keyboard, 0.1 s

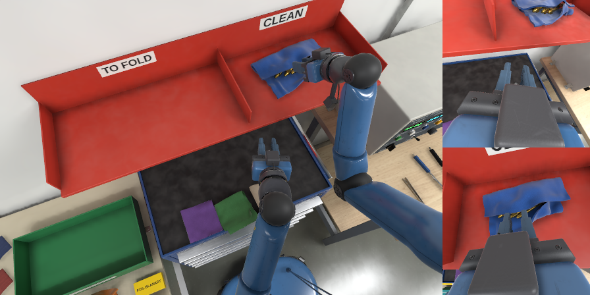R 221 592 558, -33 64 69, 90 0 43, 22. L 117 680 345, 2 39 92, 100 0 -3, 24. Base. Camera 991, -2 90 44, 100 2 0

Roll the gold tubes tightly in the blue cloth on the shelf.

R> d3 r1 w2 L> d6 r7 w2
